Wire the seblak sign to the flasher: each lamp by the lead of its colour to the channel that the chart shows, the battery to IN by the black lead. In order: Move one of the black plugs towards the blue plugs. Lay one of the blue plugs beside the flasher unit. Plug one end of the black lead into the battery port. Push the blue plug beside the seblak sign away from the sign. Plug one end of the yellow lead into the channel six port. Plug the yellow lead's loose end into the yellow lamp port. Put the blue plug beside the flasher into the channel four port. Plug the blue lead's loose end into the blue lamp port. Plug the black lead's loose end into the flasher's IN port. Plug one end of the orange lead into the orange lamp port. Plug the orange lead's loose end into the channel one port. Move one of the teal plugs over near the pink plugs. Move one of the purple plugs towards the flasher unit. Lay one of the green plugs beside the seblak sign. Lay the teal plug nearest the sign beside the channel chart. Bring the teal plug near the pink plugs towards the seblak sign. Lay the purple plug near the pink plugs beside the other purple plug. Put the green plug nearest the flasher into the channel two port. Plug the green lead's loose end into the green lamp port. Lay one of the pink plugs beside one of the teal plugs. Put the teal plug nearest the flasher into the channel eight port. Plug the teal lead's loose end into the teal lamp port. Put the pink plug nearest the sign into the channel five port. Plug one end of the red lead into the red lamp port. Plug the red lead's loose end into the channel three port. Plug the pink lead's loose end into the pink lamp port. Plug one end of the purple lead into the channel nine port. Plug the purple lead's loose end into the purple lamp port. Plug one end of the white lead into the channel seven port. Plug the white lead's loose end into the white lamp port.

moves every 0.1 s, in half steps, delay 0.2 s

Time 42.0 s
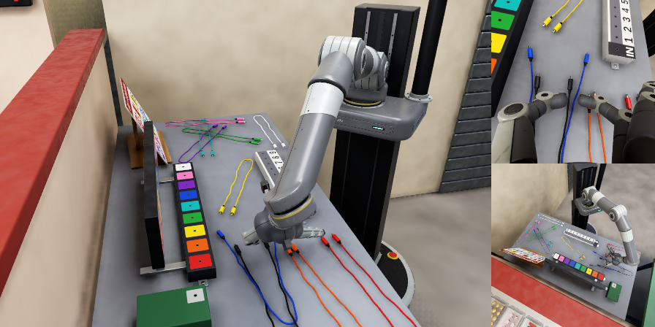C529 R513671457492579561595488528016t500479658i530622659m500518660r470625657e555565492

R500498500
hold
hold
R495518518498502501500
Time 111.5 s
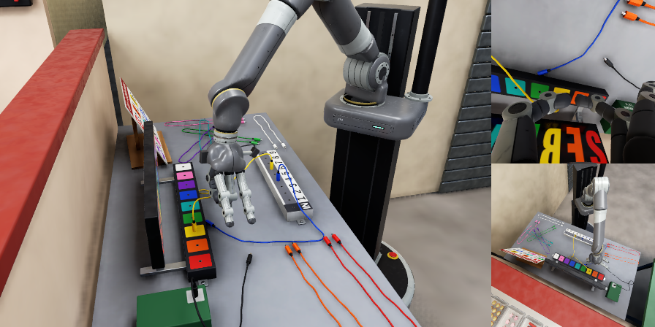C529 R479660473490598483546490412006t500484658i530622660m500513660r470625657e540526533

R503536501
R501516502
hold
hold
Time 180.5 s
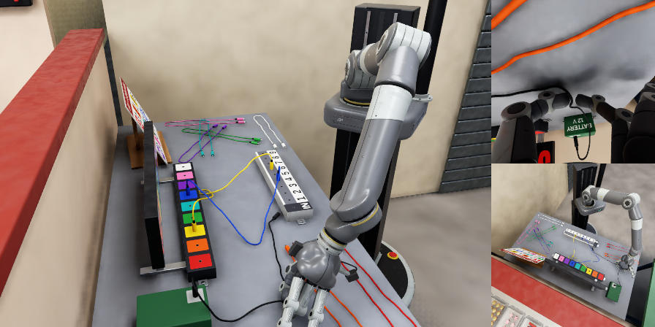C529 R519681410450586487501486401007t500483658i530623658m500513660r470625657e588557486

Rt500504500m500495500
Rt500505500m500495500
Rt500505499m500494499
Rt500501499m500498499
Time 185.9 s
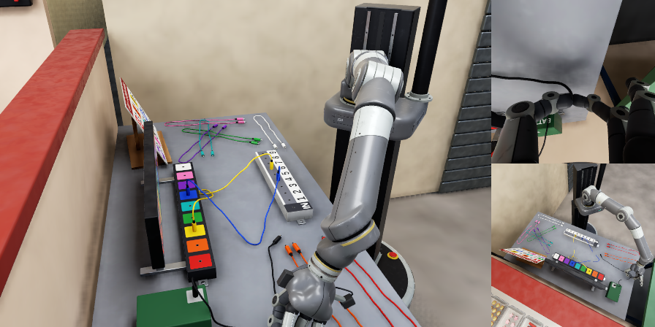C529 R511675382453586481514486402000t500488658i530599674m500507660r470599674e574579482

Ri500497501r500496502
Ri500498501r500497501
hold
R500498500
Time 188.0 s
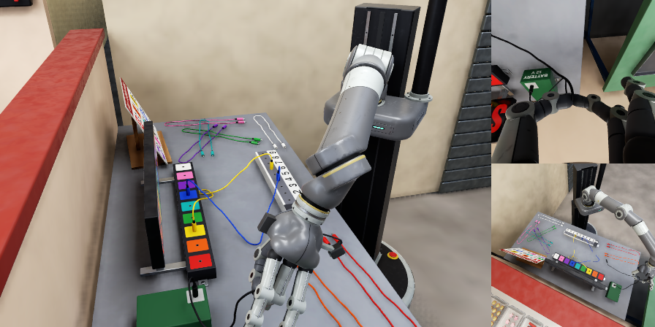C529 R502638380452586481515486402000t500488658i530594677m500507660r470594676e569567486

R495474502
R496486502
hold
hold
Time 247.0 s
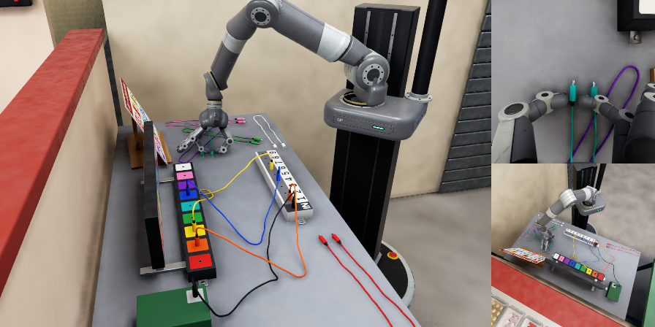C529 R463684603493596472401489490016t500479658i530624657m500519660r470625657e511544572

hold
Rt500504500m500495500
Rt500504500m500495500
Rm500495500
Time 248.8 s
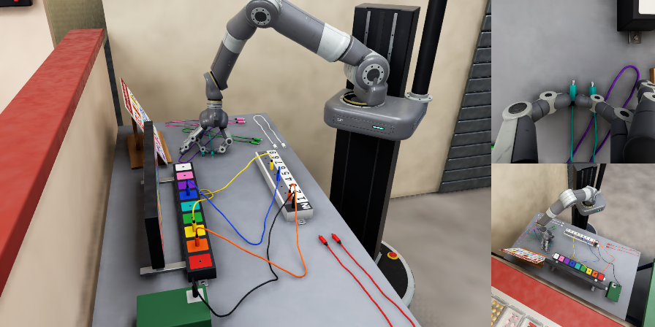C529 R463683603493596472401489490005t500484658i530614665m500512660r470615665e511544572

hold
Rt500510494i500498502m500485491r500497502
Rt500509495i500498501m500487493
Rt500504498i500499500m500494497r500499500
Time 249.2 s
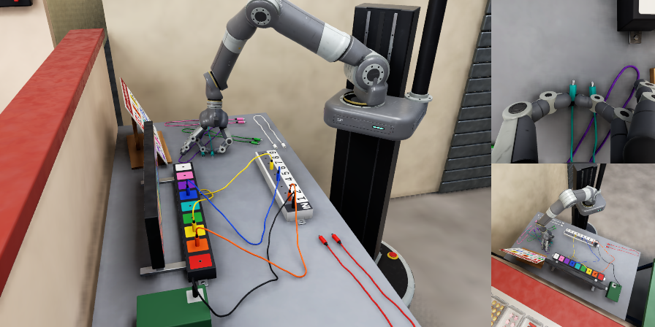C529 R463683603493596472401489490004t500485658i530611667m500512660r470611667e511544572

Rt500499500i500501499m500501500r500501499
Rt500498500
hold
Rm500501500
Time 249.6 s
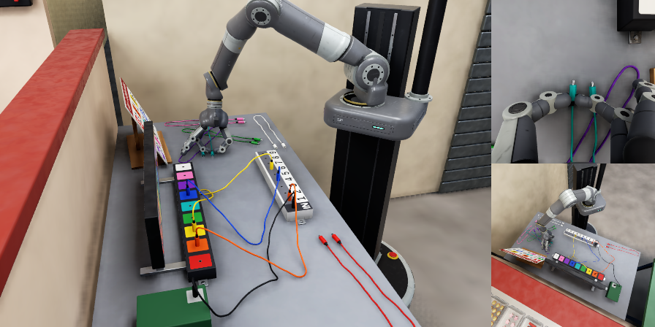C529 R463683603493596472401489490006t500484658i530611667m500513660r470611667e511544572

hold
hold
Rt500506500i500513490m500495500r500514490
hold
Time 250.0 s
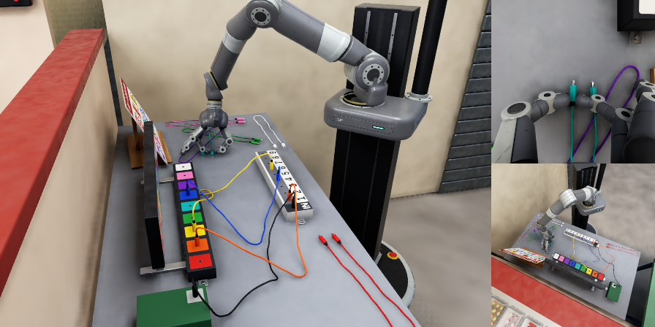C529 R463684603493596472401489490008t500483658i530612667m500514660r470611667e511544572

Rt500502500m500499500
Rt500502497i500502498m500495496r500502498
Ri500497502r500499500
Rt500504497i500495504m500493496r500499501
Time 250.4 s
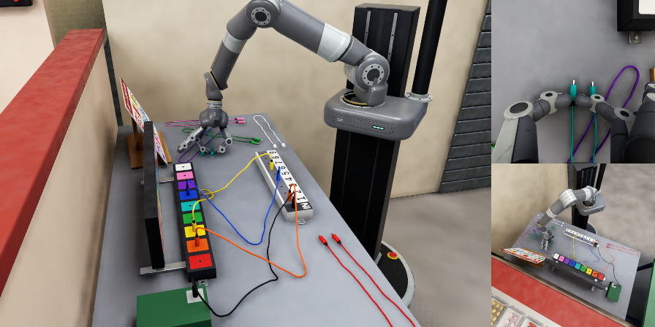C529 R463683603493596472401489490005t500485659i530624658m500513661r470623659e511544572

Ri500496504m500493497
Rt500505498i500496503m500492497r500501499
Rt500506497i500496503
Rm500491495r500498502
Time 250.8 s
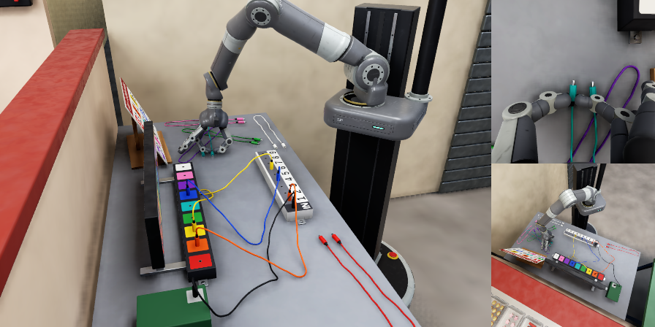C529 R463684603493596472401489490005t500484658i530619662m500512660r470621661e511544572

Rt500507497i500493505m500490495r500495504
R500498500i500492505m500489494r500493505
R500488500t500508496i500492505
R503472501500498500500i500492505m500488493r500494504
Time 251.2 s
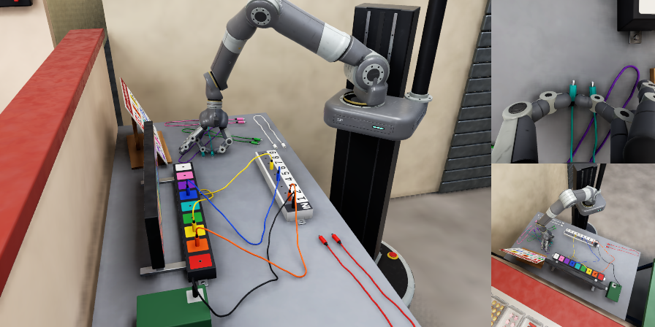C529 R463683603493596472401489490004t500485659i530612667m500512661r470616664e511544572

R509450505500496500500t500508495i500494504m500487493r500492505
R520434515501490502500t500509495i500494504m500486492r500492505
R542426530503476501500i500495503m500485492r500492505
R568432549503464501500t500510494i500497501m500485491r500494503
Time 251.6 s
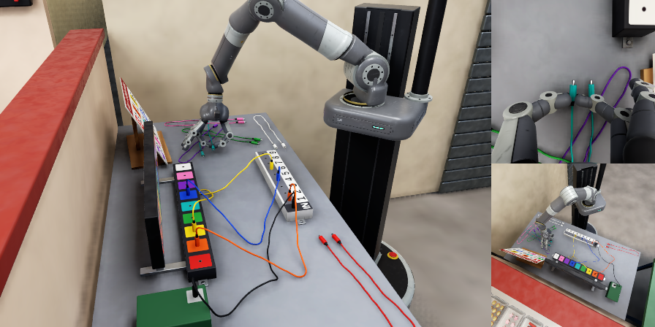C529 R465673605493596472402488485004t500485659i530604672m500513661r470608670e516537572

R587452568503452501500i500499500m500484491r500497502e535458539
R597472584502444499500i500502499m500483490r500499500
R590488593502442499500t500511493i500504498r500502499
R578498601499442498500i500504498m500482489r500503498
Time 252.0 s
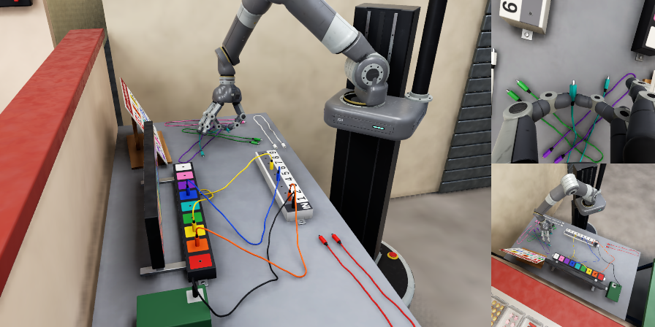C529 R483662619501596474413488452004t500485659i530602673m500512661r470603673e525526580

R565502611497440499500t500512492m500481488
R553506619496440500500e493528578
R542512624496444500500t500513492m500480487
R531522613496450500500
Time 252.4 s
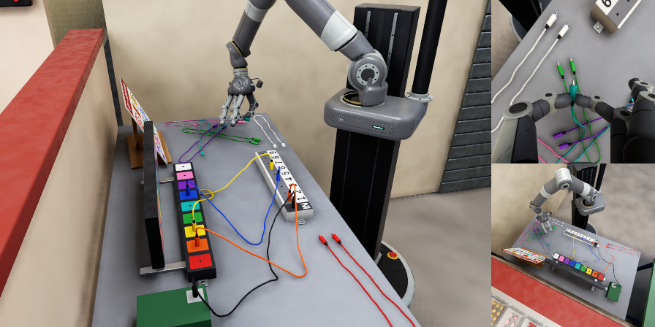C529 R498662643512596475443486419004t500485659i530605671m500512661r470605671e526529597

R519538588497462499500t500514491m500479486r500499500
R514550560497474499500i500499501m500478486r500499501
R507556530500486500500e494538544
R502556510t500515490i500498501m500477484r500498501e497528532
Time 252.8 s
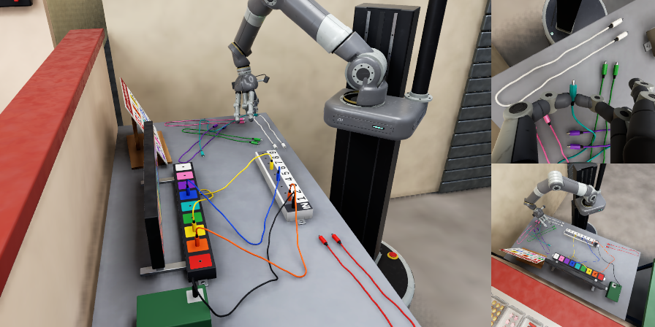C529 R504670663520595476470482406004t500485659i530605671m500512661r470605671e524539613

R500546500
R499534498t500516489i500498501m500475483r500498501
R497524499i500498501r500498501
R500516500500500500500t500515491i500495503m500477485r500496502
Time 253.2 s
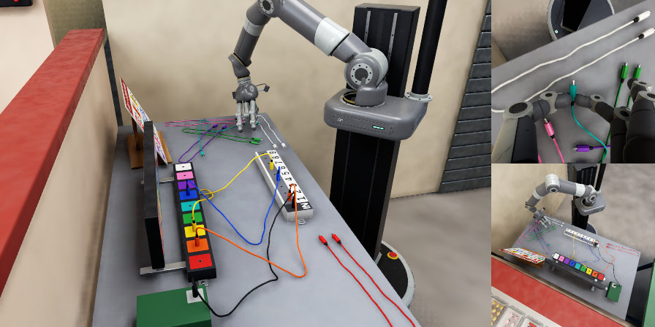C529 R504680664520595477472483406004t500485659i530603672m500512661r470603672e522545618

R502510499t500511493i500492504m500482489r500492504
R500506500t500510493m500484490
hold
hold
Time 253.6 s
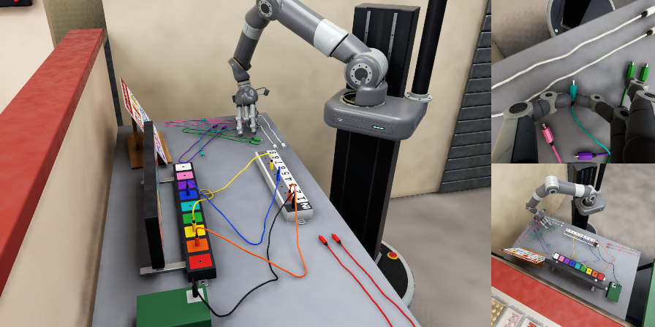C529 R504683664520595476472482406004t500485659i530597676m500512661r470597675e522547619

Rt500512493m500482489
Rt500510494i500503498m500485491r500503499
Rt500502497i500515492m500495495r500514492
Rt500493500i500524485m500506499r500521487
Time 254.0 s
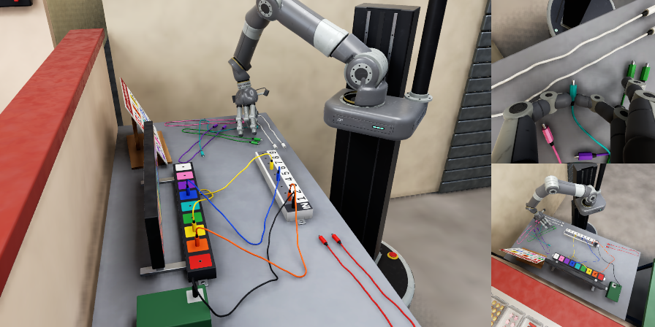C529 R504683664520595476472482406004t500485659i530595676m500512661r470596676e522547619

Rt500491500m500509499r500524483
Rt500490501i500516489m500511501r500518487
Rt500495500i500510493m500506501
Rt500498499i500506495
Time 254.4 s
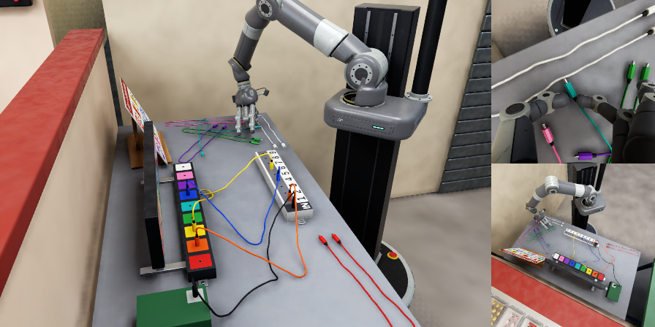C529 R504683664520595476472483406018t500478659i530619662m500520660r470620660e522547619

hold
hold
Ri500504497
R500498500i500503497
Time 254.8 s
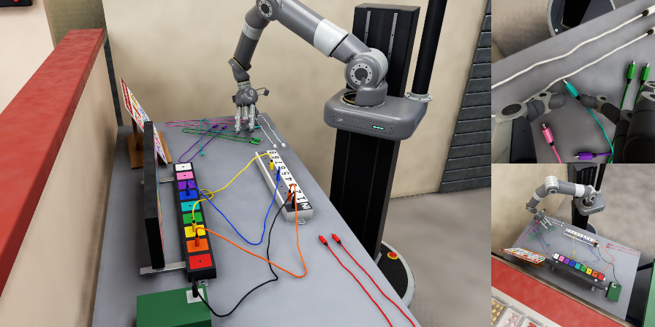C529 R504683664520595476472483406022t500476658i530621660m500522660r470625657e522547619

R500496500i500504497
R500490500i500501499
R502480499
R502464499
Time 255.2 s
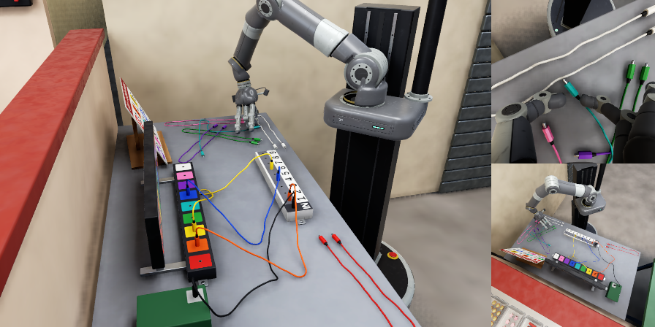C529 R504682664520595477472483406023t500476658i530626656m500522660r470625657e522546618

R500450500i500502498
R500456500
hold
R499498498
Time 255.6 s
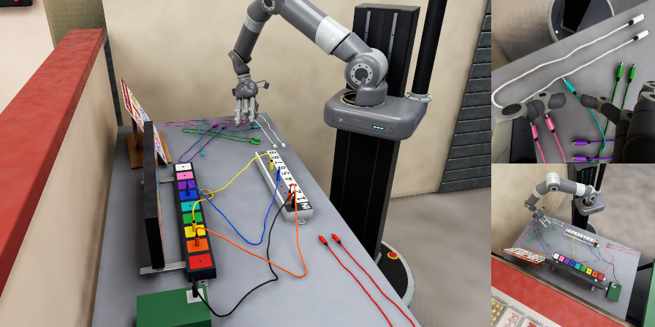C529 R504673664520595477472483405023t500476658i530622659m500522660r470625657e525540616

hold
Rt500501500i500502498m500499500
R498498501502504499500m500497499r500499501
R494496501503508501500t500505498i500499501m500491496r500495504
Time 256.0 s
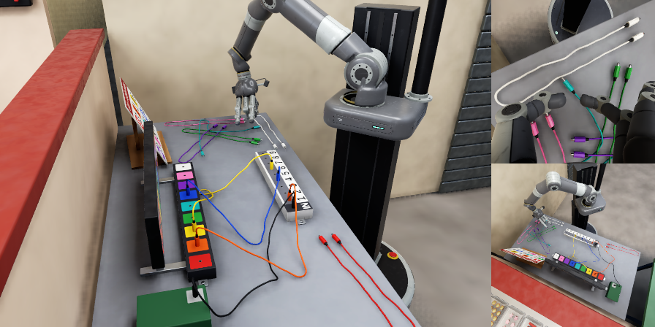C529 R504672664520595477472483406022t500476658i530622659m500522660r470625657e525540616

R484494498508518503500t500502499i500502498m500496498r500499501
R472492497514534502500t500506497i500499500m500491496r500495505
R456494495519550503500t500499501i500504496m500504502r500503498
R445498494521564504500e475502450
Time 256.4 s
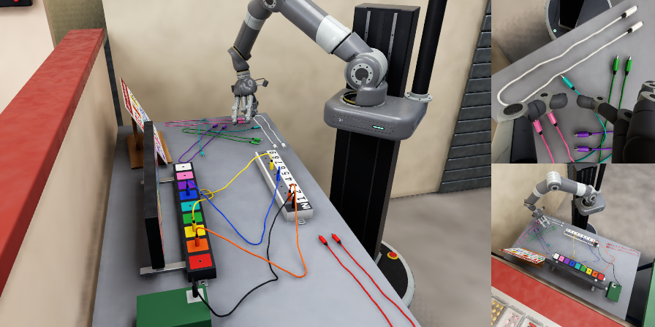C529 R500671664516597480458488410013t500479656i530621661m500515657r470622659e524539613

R441500496521570502500t500498502i500508493m500506503
R439498496518572501500i500505496
R439498496513572501500i500505496
R439500496509570500500i500501499
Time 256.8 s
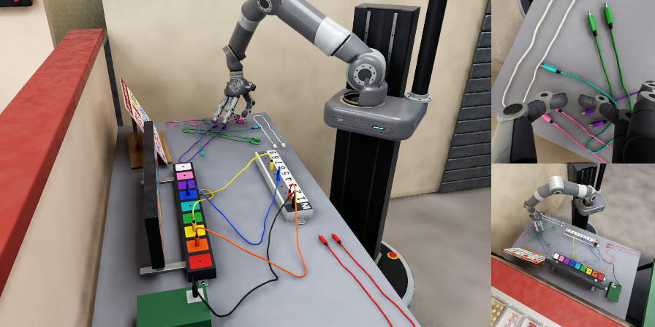C529 R487671664507599489418499443018t500478658i530624658m500519660r470624657e518541603

R439500496507570501500
R439500496504570500500i500501499
R439500496501572502500
R440502498502572504500i500502498e474540476
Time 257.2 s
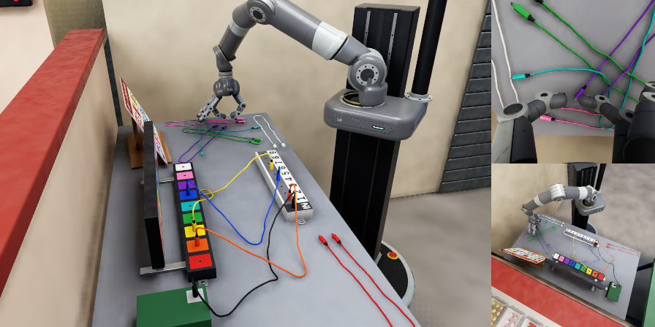C529 R473671663502600492400502495018t500478658i530623658m500519660r470624657e512548596

R445500498500568504500e477538478
R450500496498560505500
R462500499498544505500
R476500500500528504500
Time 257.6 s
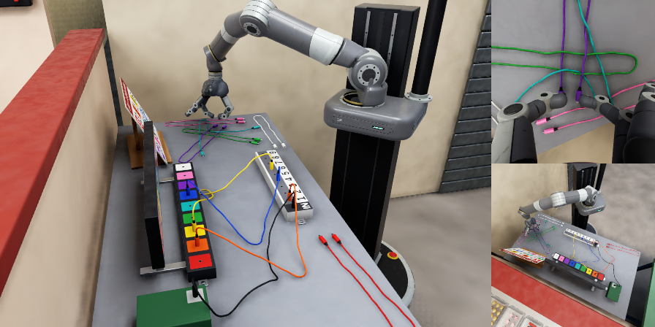C529 R460671662496600492411500546018t500478658i530623659m500519660r470624657e507556592

R488500499500516504500i500503497
R495500498
R500500500500500500500
hold
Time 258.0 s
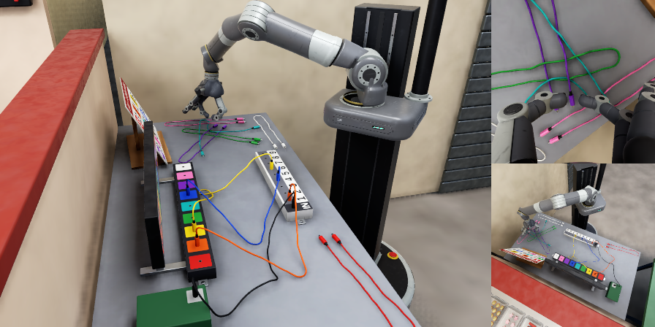C529 R457671662492599493419498559018t500478658i530623659m500519660r470624657e506558591

hold
R504510505
R513528514500498500500
R517540519
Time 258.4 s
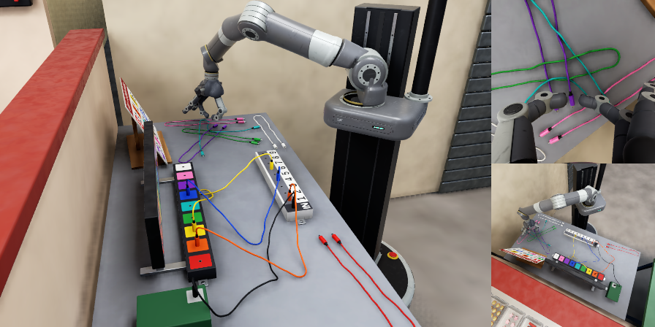C529 R457672663493599493419498558018t500478658i530622659m500519660r470624657e506559591

R517540519499498503500
R511534510
R506526504
R500518500
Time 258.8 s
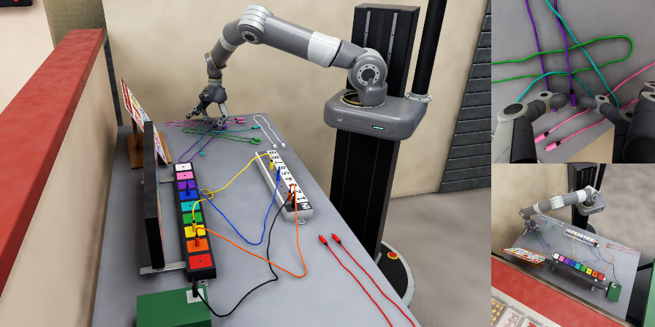C529 R460681666492599492418498557018t500478658i530622659m500519660r470624657e505562596

R500512500
R500506500
hold
hold
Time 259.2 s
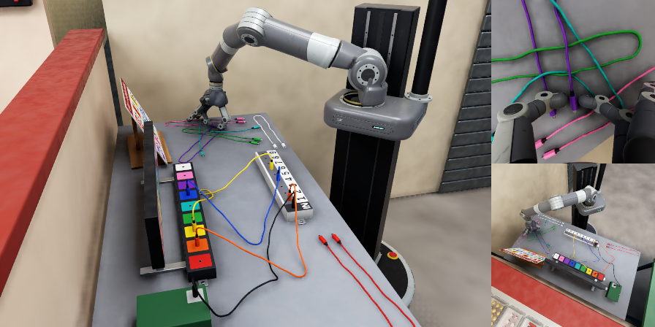C529 R460683666492599492418498557018t500478658i530622659m500519660r470624657e505564596

hold
hold
Rt500502500i500502498m500498500
Rt500505500m500495500
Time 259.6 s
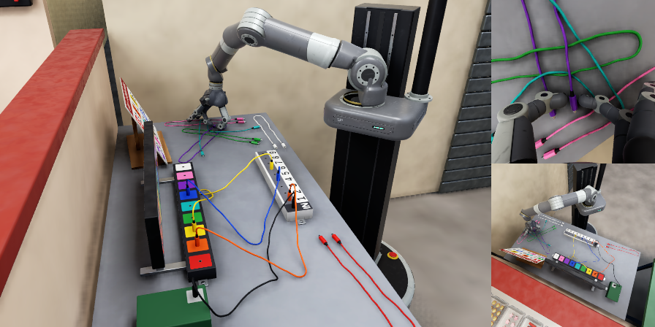C529 R460683666492599492418498557018t500478658i530622659m500519660r470624657e505564596

hold
Rt500504500m500495500
Rt500504500m500495500
Rt500503500m500495500
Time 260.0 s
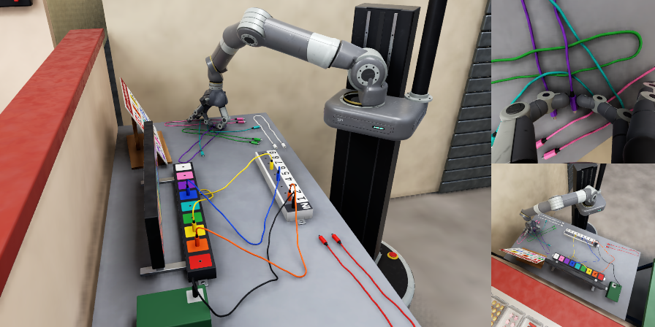C529 R460683666492599492418498557009t500482658i530621660m500515660r470624657e505564596

Rt500504500m500500501
Rt500502498i500502498m500496497r500499501
Ri500501499r500498502
Rt500502499m500493497r500497502
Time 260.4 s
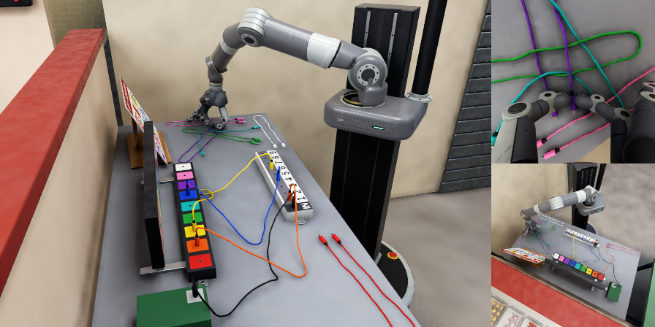C529 R460683666492599492418498557005t500484658i530621660m500513661r470624657e505564596

Rt500503499i500501499r500497502
Ri500500499r500498502
Rt500504498i500500499m500493496r500495504
Rt500505498i500501499m500492496r500494505
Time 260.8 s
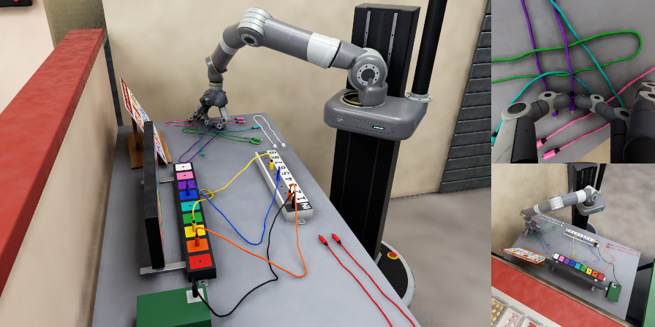C529 R460683666492599492418498557005t500484658i530619662m500512660r470621660e505564596

Ri500502498m500491495r500496503
Rt500506497r500496503
Ri500503498m500490495
Rt500507496m500489494r500495503
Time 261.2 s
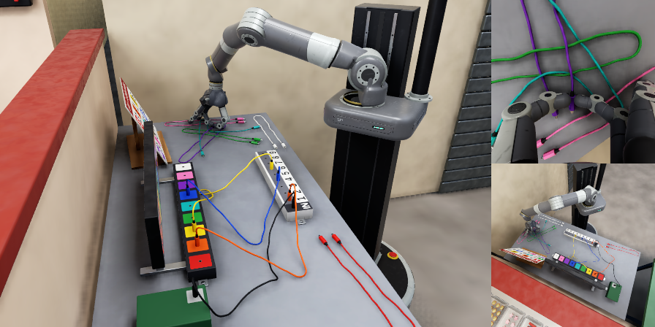C529 R460683666492599492418498557004t500484658i530614666m500512660r470618663e505564596

hold
Rt500508496i500502498m500487493r500495504
hold
Rt500509495m500486492r500494504
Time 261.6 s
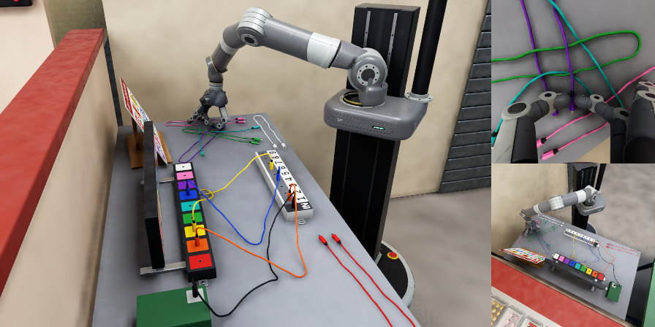C529 R460683666492599492418497557004t500484658i530616664m500512660r470616664e505564596

R502504499499500498500i500502498m500485491r500496503
hold
Rt500510494i500503497m500484490r500494504
R502498499
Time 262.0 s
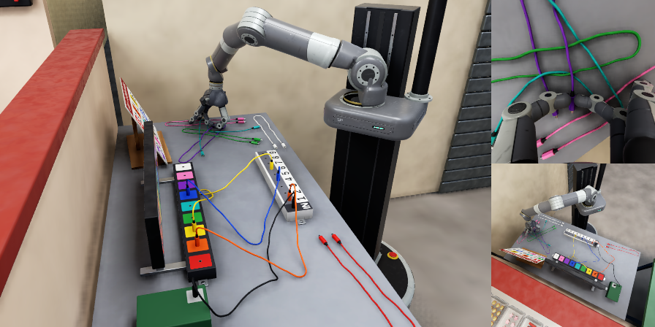C529 R460683666491599493418497557004t500484658i530611668m500511660r470615665e505564596

R502488499t500511494i500504497m500482489r500495504
R505468496499502498500t500512494r500494504
R505446491501506497500t500512493i500504497m500481488r500495503
R511438480502518495500i500502498m500480488r500497502e505468456
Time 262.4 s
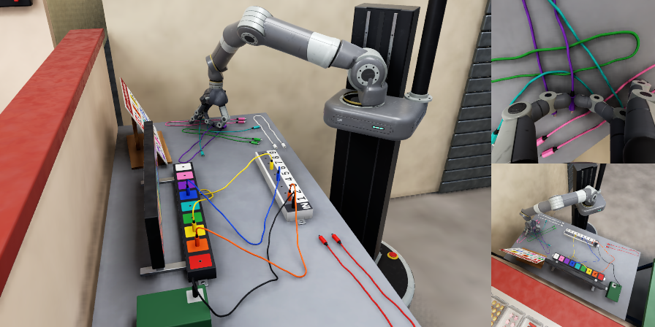C529 R461680666492599493418498557004t500485658i530610669m500512660r470611668e505561595

R522446462504536489500t500513492i500500499m500479486r500495503
R529464443506552489500i500500499r500494503
R536482429506564489500m500478485r500496502
R537494422505570491500t500514491m500477485r500497501
